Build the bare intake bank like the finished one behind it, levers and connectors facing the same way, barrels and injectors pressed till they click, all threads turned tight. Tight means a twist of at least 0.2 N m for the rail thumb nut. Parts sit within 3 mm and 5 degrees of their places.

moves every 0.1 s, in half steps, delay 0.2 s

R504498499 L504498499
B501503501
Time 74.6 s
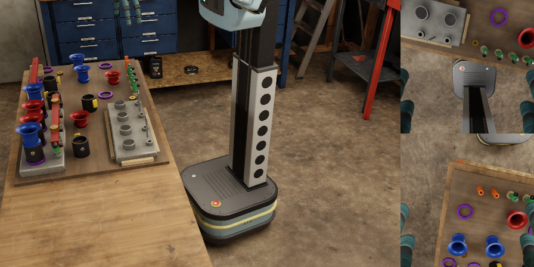C532 R420628730500600500546500411112t519434631i519566631m481566631r481434631e455568797 L436614634500600500454500589112t519566631i519434631m481434631r481566631e504572601

B503511504
L503500496 B506522509
R504498491 B509532514
B511542518
B513551521
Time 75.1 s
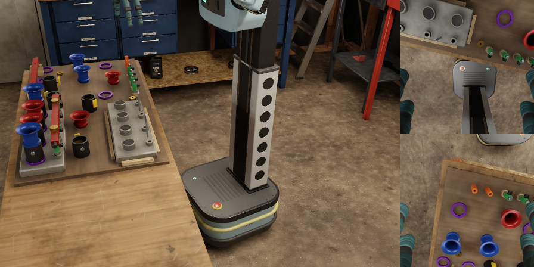C532 R421628720500600499548499412112t519434631i519566631m481566631r481434631e455567786 L439614624500600499452501588112t519566631i519434631m481434631r481566631e509573591

B515557523
B516561525
B516564526
B516566527
B516565527
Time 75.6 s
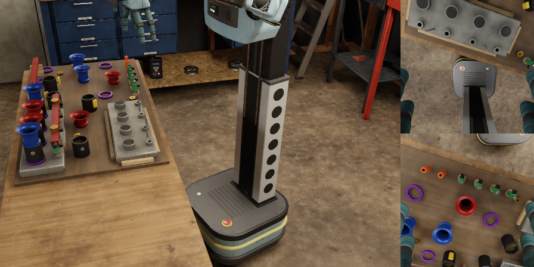C532 R428628678500600500555500417112t519434631i519566631m481566631r481434631e456568749 L455614585500600500445500583112t519566631i519434631m481434631r481566631e526572559

B516562526
B515557523
B513550520
B511542517
B508533514
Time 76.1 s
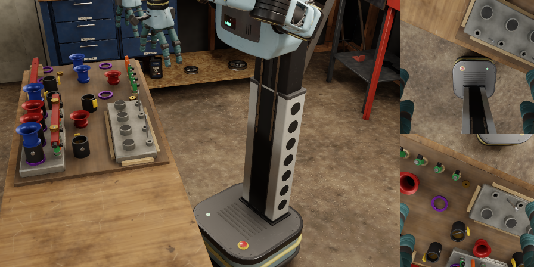C532 R440628632500600500563500422112t519434631i519566631m481566631r481434631e460568710 L476614542500600500437500578112t519566631i519434631m481434631r481566631e547572527

B506522510
B503511505
hold
hold
hold
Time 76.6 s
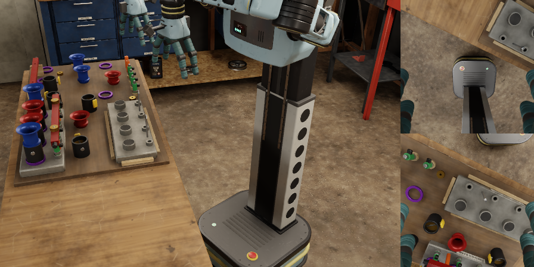C532 R444628622500600500565500424112t519434631i519566631m481566631r481434631e463568697 L482614533500600500435500576112t519566631i519434631m481434631r481566631e555572517

hold
hold
hold
hold
hold
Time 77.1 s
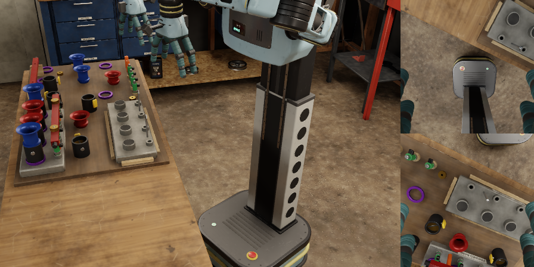C532 R444628623500600500565500424112t519434631i519566631m481566631r481434631e463568697 L482614533500600500435500576112t519566631i519434631m481434631r481566631e555572517

R501500504t500501500i500499500m500499500r500501500
R499506514500504500500t500512500i500488500m500488500r500512500 L509498496500496500500
R494514529500510500500 L517500487500492500500
R483528560500520502500t500511500i500489500m500489500r500511500 L532500474500486502500
R476542587500526502500t500510499i500490499m500490499r500510499 L546500467500480502500
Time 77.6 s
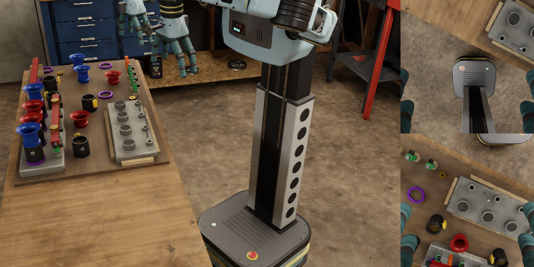C532 R442630626500600500562500422095t519445631i519556632m481556632r481444632e463570699 L483614532500600500433500574112t519566631i519434631m481434631r481566631e556572517

R475546589502526500500t500511500i500489500m500489500r500510500e516606569 L551498464500478500500
R480544577502524500500t500511500i500489500m500489500r500511500e535536548 L550498466500476500500
R483540570504522501500t500512500i500489500m500489500r500511500 L548498465500478498500
R482540578502524500500t500512500i500489500m500489500r500511500 L555500461500476500500
R476548593502530500500t500512500i500489500m500489500r500511500 L569500455500470500500
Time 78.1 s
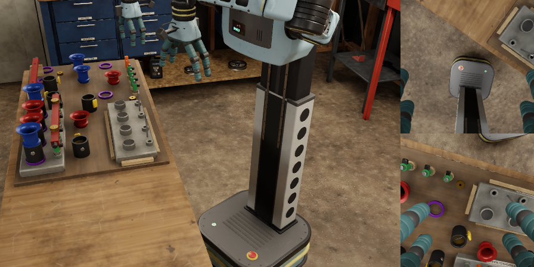C532 R437639643500600500547499412065t519461631i519542631m481542631r481458631e468583712 L492614525500600500422500562112t519566631i519434631m481434631r481566631e566573512

R468556612500536500500t500512500i500489500m500489500r500511500 L582500452500464500500
R463562625502540502500t500511500i500488500m500488500r500512500 L590498451500462498500
R461564629502540502500t500505500i500489500m500489500r500511500 L594498452500460498500
R461564629502540502500t500504500i500494500m500494500r500506500 L595500455500460498500e588514490
R461564627502540500500i500497499m500497499r500503499 L597500457500460498500e589516494
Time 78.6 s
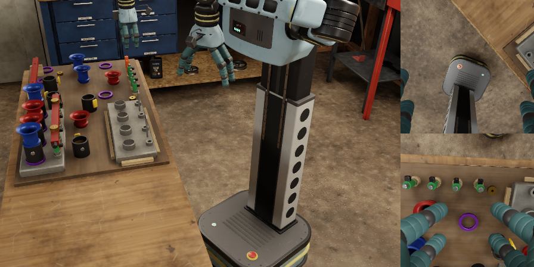C532 R429652666501600499523499403035t519475631i519526632m481526632r481474632e482572716 L509614515499600500408499540112t519566631i519434631m481434631r481566631e582576507

R461564627502540500500t500508498i500490497m500490497r500510497 L598500459500460498500e588520498
R461566627502538500500t500501500i500498500m500498500r500502500 L600498464498460498500
R461566627502538502500t500499500 L601498468498460500500
R461566627504538503500i500503501m500503501 L604500471500460498500
R462564625504540503500 L603500475500460498500
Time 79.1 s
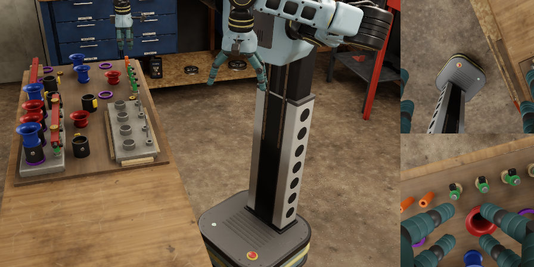C532 R422664690501600499497499400026t519479631i519521631m481521631r481478631e484573717 L527614508499600500401499515112t519566631i519434631m481434631r481566631e601581507

R463562617502538500500 L601500478500460498500
R466554601502532500500e473544502 L592500482500464498500
R474546583502526500500e477542503 L576498487500472498500
R482532557502518500500 L557498493500480498500
R489520534502512500500 L538498496500488498500
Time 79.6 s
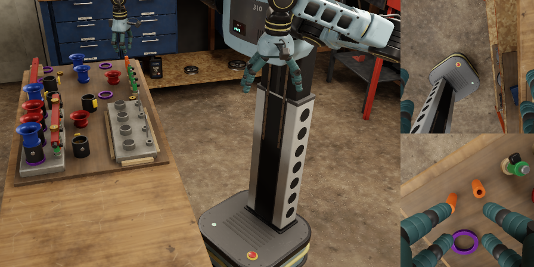C532 R414677714500600499472499404030t519477631i519523631m481523631r481477631e479580718 L547614503499600500401499487112t519566631i519434631m481434631r481566631e618589510

R494510517
hold
L504500499500498500500
hold
hold
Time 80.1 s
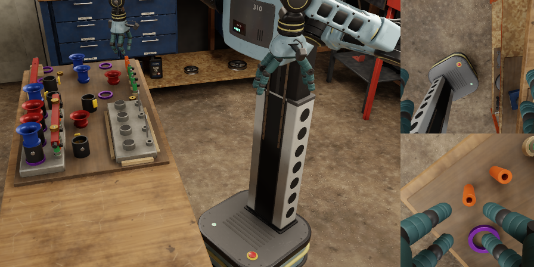C532 R412679719500600500467500406030t519477631i519523631m481523631r481477631e477583718 L551614502500600500402500482112t519566631i519434631m481434631r481566631e620591511

hold
hold
L504500501
R504498499 L506500501
hold
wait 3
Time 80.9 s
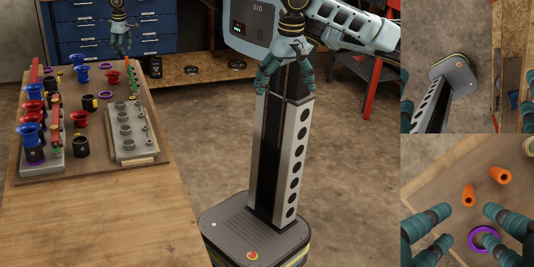C532 R413679718500600500467500406030t519477631i519523631m481523631r481477631e477583718 L552614503500600500402500481112t519566631i519434631m481434631r481566631e621592512

R502512500
R500526498500500502500
R500542498
R502548498t500506500i500494500m500494500r500507500
R502540500t500505500i500495499m500495499r500506499
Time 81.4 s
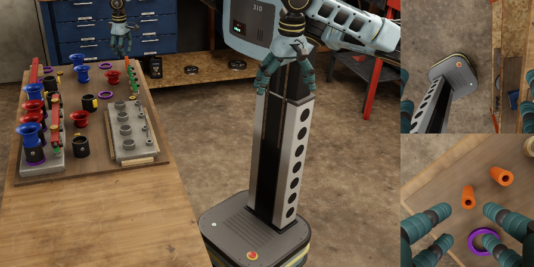C532 R412684718500600500467500406030t519477631i519523631m481523631r481477631e476584717 L552614503500600500402500482112t519566631i519434631m481434631r481566631e621592512

R502528500t500515495i500476491m500476491r500524491
R502514500t500505500i500495500m500495500r500506500
R504506501t500503501i500498501m500498501
R504504501t500499501i500501501m500504502r500497502
Rt500514493i500477488m500480490r500520489
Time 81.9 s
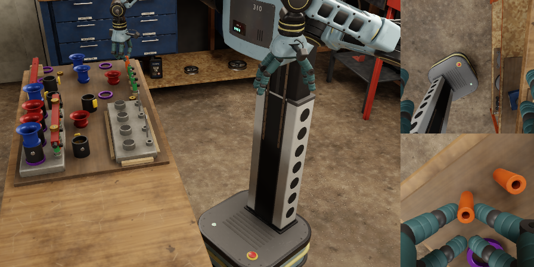C532 R413689718500600500467500406013t519485631i519515630m481512630r481489630e473587717 L552614502500600500402500482112t519566631i519434631m481434631r481566631e621592512

Rt500526484i500461472m500463474r500537473
R502494502t500527483i500461470m500464472r500535471
R502480500t500526485i500462472m500468476r500531476
R502460500t500524486i500462473m500469477r500530477
R502438498
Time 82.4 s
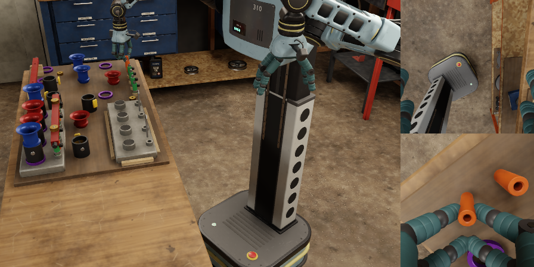C532 R412688718500600500467500406008t519488629i519512629m481505627r481496627e474587717 L552614503500600500402500482112t519566631i519434631m481434631r481566631e621592512

R506420493t500524487m500470478
R511416468500494500500i500463474r500530478
R520420435500488500500t500523487r500529478e534458503
R527430399500482500500m500471478
R534438376500478500500t500523488i500464475m500471479r500529479
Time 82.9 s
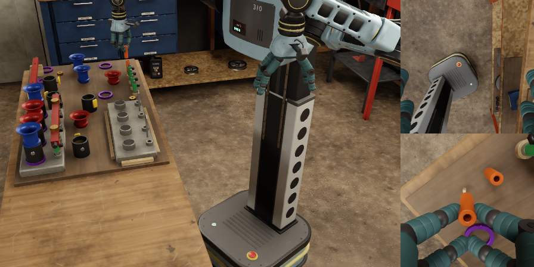C532 R414672712499600500471500404008t519488629i519512629m481505627r481496627e479579718 L552614503500600500402500482112t519566631i519434631m481434631r481566631e621592511

R537448361498474498500
R541456355498474498500
R539464351498472498500
R539468351498472500500t500522488i500465476m500472480r500528479e479508494
R542470349498472500500e467522493
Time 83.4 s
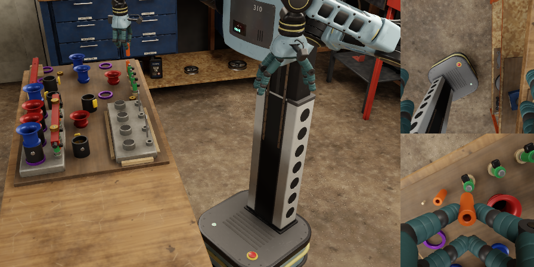C532 R421663686499600501486501401008t519488629i519512629m481505627r481496627e482572716 L552614502500600500402500482112t519566631i519434631m481434631r481566631e621592511

R542472349498472500500t500521489i500466477m500473481r500527480e455538491
R542474349498472500500
R540478347498472500500
R540480347496472499500
R540482347496472499500
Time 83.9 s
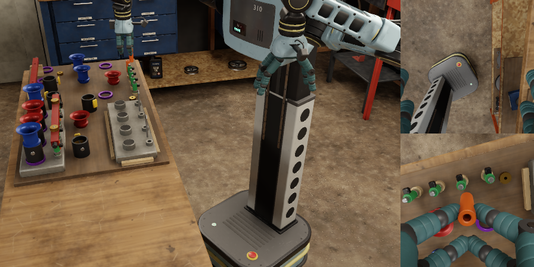C532 R430657651499600502509502400008t519488629i519512629m481505627r481496627e472581713 L552614502500600500402500482112t519566631i519434631m481434631r481566631e621592512

R539482351496470499500e410726412
R539484351496466499500e419708369
R540482347498462500500e429640344
R543484344500460500500e435566341
R543484344500462502500e444512349
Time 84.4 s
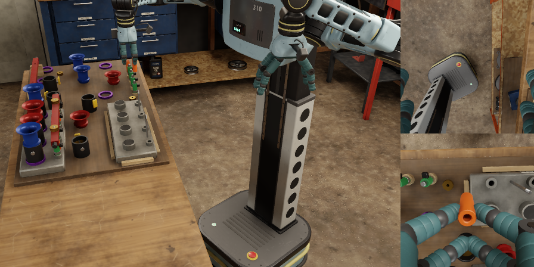C532 R437653619501600500533500405008t519488629i519512629m481505627r481496627e453619694 L552614503500600500402500482112t519566631i519434631m481434631r481566631e621592512

R543488345500468502500e452478357
R542492349498474502500e464460362
R539494351498480502500e476452362
R539498353498484502500e493464360
R539504355498486502500
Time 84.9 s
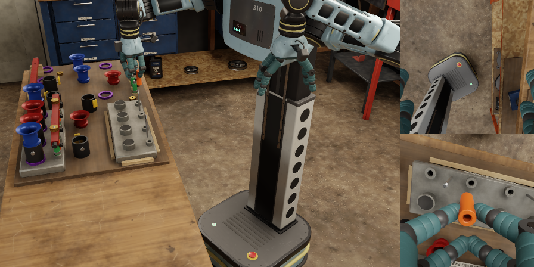C532 R446651586500600501552501414008t519488629i519512629m481505627r481496627e444617663 L552614502500600500402500481112t519566631i519434631m481434631r481566631e621592512

R536510369498486500500
R531516390498486500500
R522520425496488499500
R513522456496492499500
R504518480
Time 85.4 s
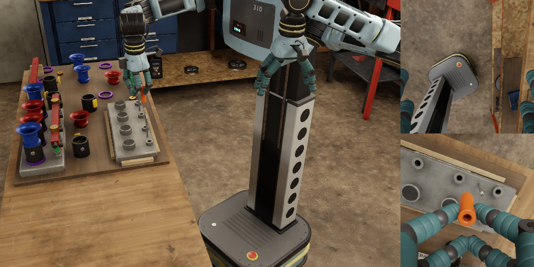C532 R452654562500600501560501420008t519488629i519512629m481505627r481496627e447614638 L552615502500600500402500482112t519566631i519434631m481434631r481566631e621592512

hold
hold
hold
hold
hold
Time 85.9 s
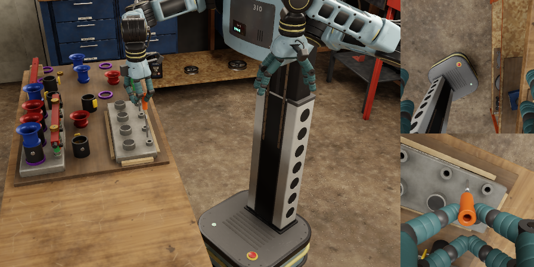C532 R452656560500600500561500420008t519488629i519512629m481505627r481496627e448615636 L552614502500600500402500482112t519566631i519434631m481434631r481566631e621592512

hold
R499500506i500465476
hold
R499498506
hold
R501498504
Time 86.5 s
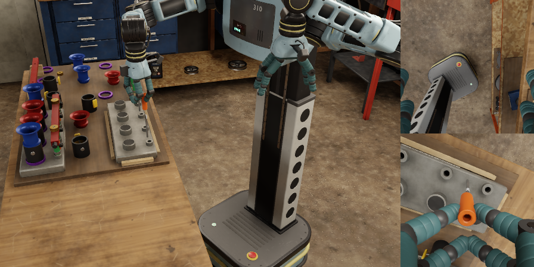C532 R452656561500600500560500420008t519488629i519512629m481505627r481496627e448615636 L552614502500600500402500482112t519566631i519434631m481434631r481566631e621592512

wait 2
R502510502
R502518502500500498500
R502526502
R502528502
R502526502
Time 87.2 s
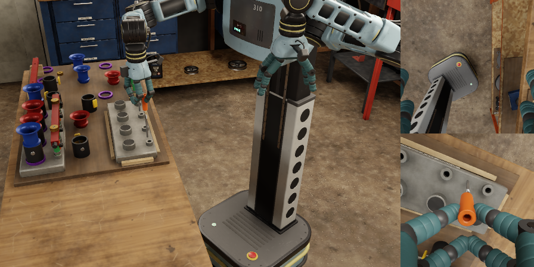C532 R452658561501600500560500420008t519488629i519512629m481505627r481496627e448616636 L552614502500600500402500482112t519566631i519434631m481434631r481566631e621592512

R501524504
R499530504
R499542504
R500558502
R499570504
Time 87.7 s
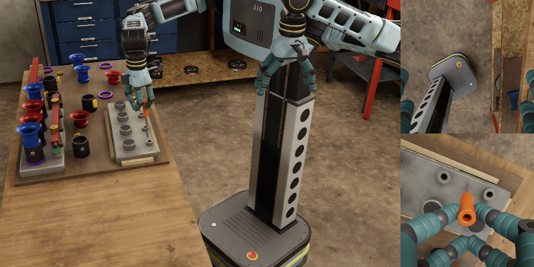C532 R453665561501600500561500420008t519488629i519512629m481505627r481496627e449619637 L552614502500600500402500482112t519566631i519434631m481434631r481566631e621592512

R499574504
R501570504
R501558504
R501544504
R499526504
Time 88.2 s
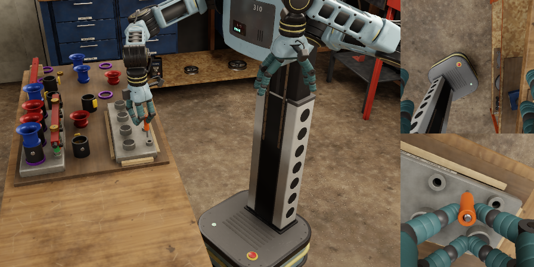C532 R453678561501600501560500420008t519488629i519512629m481505627r481496627e450624637 L552614502500600500402500481112t519566631i519434631m481434631r481566631e621592512

hold
hold
hold
Rt500511496i500480490m500485492r500515492
R500498502t500499500i500499500m500501500r500501500
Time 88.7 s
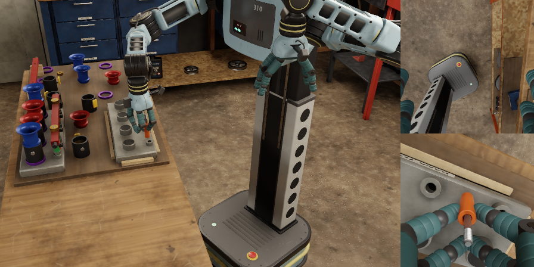C532 R453683561501600500560500420010t519487630i519513629m481506628r481495628e451626637 L552614502500600500402500481112t519566631i519434631m481434631r481566631e621592512

Rt500498500i500502500m500502500r500498500
R500496502t500496500i500504500m500504500r500496500
Rt500493500i500507500m500508501r500489501
R502492502t500492501i500508501m500510502r500488502
R501478504t500495501i500506501m500510502r500488502
R501460504500500502500t500498501i500503501m500508502r500492502
R501432504
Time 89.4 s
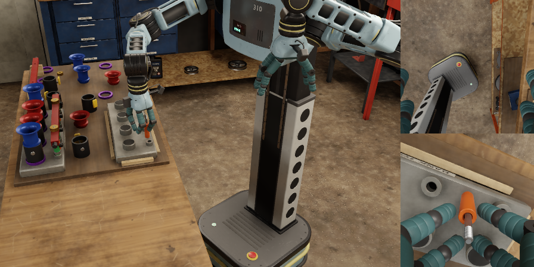C532 R452681561501600500560500420026t519478630i519521630m481516630r481484630e451625637 L552614502500600500402500482112t519566631i519434631m481434631r481566631e621592512

R501410504r500497501
R496408518
R492422537t500499500i500501500m500502500r500498500
R482444576500502500500r500498500
R470462612
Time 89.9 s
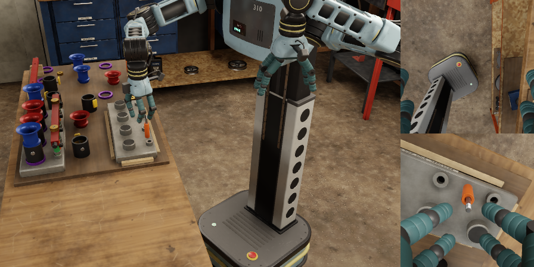C532 R452665563500600500560500420028t519478631i519522631m481521631r481479631e448619639 L552614502500600500402500482112t519566631i519434631m481434631r481566631e621592512

R464480642500504500500
R462494653
R461504657502504498500
R461510657502504498500
R461514655502506498500
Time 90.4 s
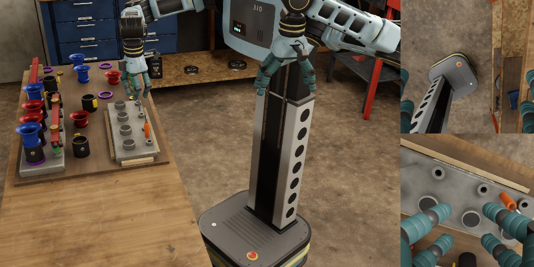C532 R445661589499600499559500419030t519477631i519523631m481522631r481477631e444617666 L552614502500600500402500482112t519566631i519434631m481434631r481566631e621592512

R463518656
R463520656502504500500 L502498502
R463520658502504500500
R463522656
R461522655502504498500
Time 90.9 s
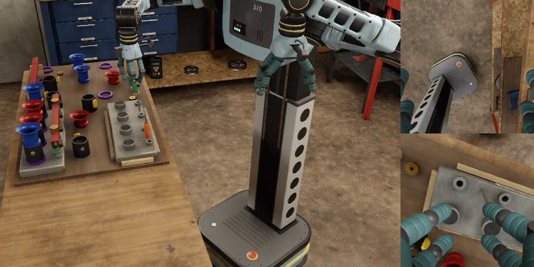C532 R437664618499600499556499417030t519477631i519523631m481523631r481477631e453609697 L552614502500600500402500482112t519566631i519434631m481434631r481566631e621592512

R462524653502504498500
R462524653502504500500e579436570
R464524652502504500500e576444557
R464524652502504500500e570454545
R464524652500506500500
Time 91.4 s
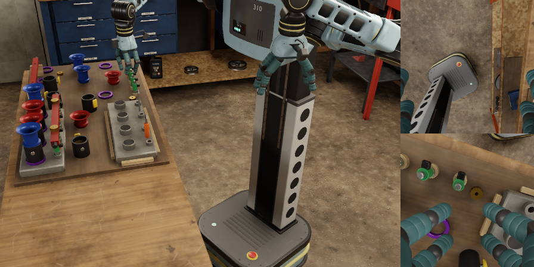C532 R429669651500600500554500416030t519477631i519523631m481523631r481477631e470595715 L552614502500600500402500482112t519566631i519434631m481434631r481566631e621592512

R462526651
R462528651502504502500
R463528648502504502500
R468526632
R472520613502504500500
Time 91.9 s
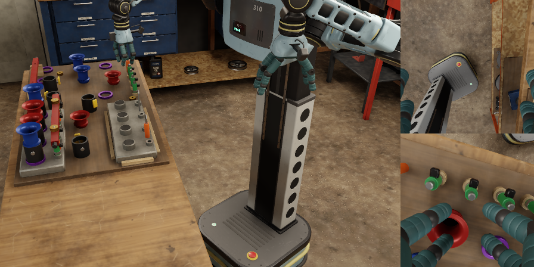C532 R420676686500600499551499414030t519477631i519523631m481523631r481477631e480588721 L552614502500600500402500482112t519566631i519434631m481434631r481566631e621592512

R480514584
R488510557
R496506530
hold
hold
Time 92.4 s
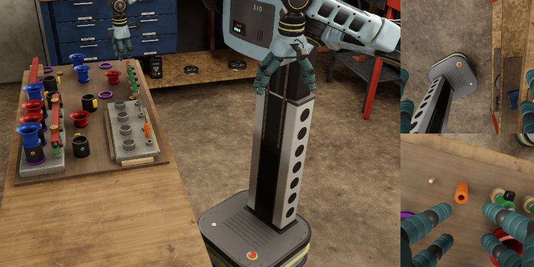C532 R416679703500600500550499413030t519477631i519523631m481523631r481477631e481588721 L552614503500600500402500482112t519566631i519434631m481434631r481566631e621592511

hold
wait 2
R502498498
R503498496
hold
hold
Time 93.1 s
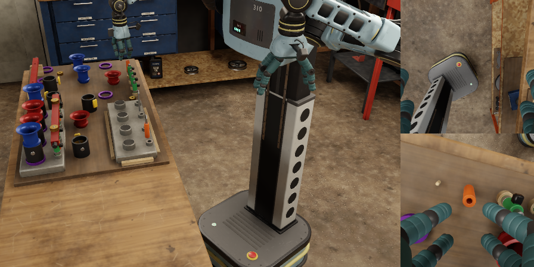C532 R416679703500600500550500413030t519477631i519523631m481523631r481477631e480588721 L552614503500600500402500482112t519566631i519434631m481434631r481566631e621592511

hold
R502514500e498512502
R502528498
R502542498
R502546500t500505500i500495500m500495500r500506500
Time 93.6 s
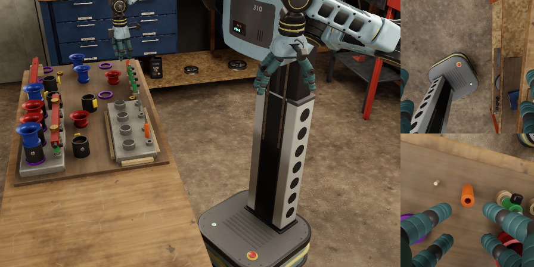C532 R416681703500600500550500413030t519477631i519523631m481523631r481477631e480589721 L552614502500600500402500482112t519566631i519434631m481434631r481566631e621592511

R502540500i500495499m500496499r500505499
R502528500t500515495i500477491m500477491r500523491
R502514500t500504500i500496500m500496500r500504500
R504506501t500503501i500499502m500499502r500502502
R504504501t500496502i500506503m500504504r500497504
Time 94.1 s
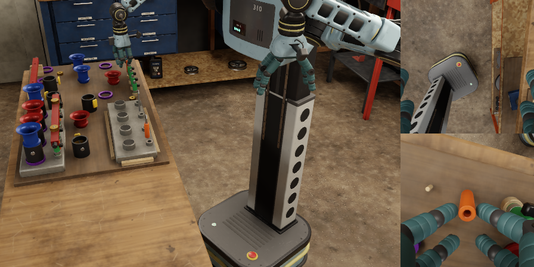C532 R416689702500600500550500413011t519486629i519513628m481509627r481491627e477591720 L552614503500600500402500482112t519566631i519434631m481434631r481566631e621592512

Rt500505498i500492497m500494498r500506498
Rt500521490i500469483m500470483r500530483
R502496500t500532480i500456466m500458466r500542466
R502482500i500459468m500465471r500535470
R502464500t500527484i500461471m500468475r500532474
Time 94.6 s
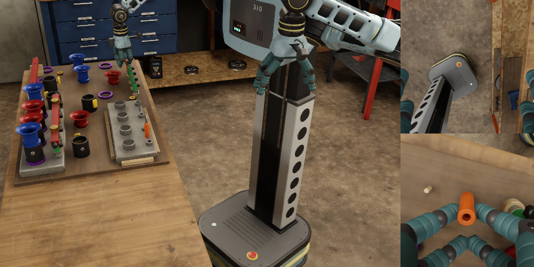C532 R416690703500600500550500413008t519488629i519512629m481505627r481495627e477591720 L552614503500600500402500482112t519566631i519434631m481434631r481566631e621592512

R502436500t500525486i500462473m500470477r500530476
R503414496t500524487i500463474m500471478r500530477
R508408481t500523487i500464475m500471479r500529478
R513412460t500523488i500464476m500472480r500528479
R522424425i500465476e519488506
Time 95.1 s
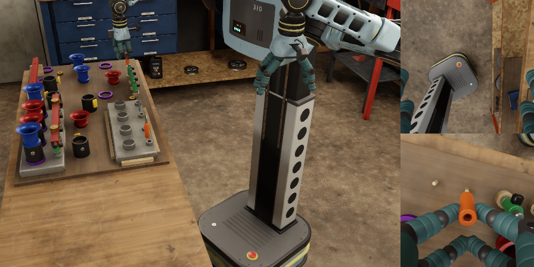C532 R416677702500600500549500413008t519488629i519512629m481505627r481495627e482587721 L552614503500600500402500482112t519566631i519434631m481434631r481566631e621592512

R528438396t500522488i500465477r500528480
R535452372m500473481r500527480
R537462363
R538470359
R538476359t500522489i500466478m500474482r500527481
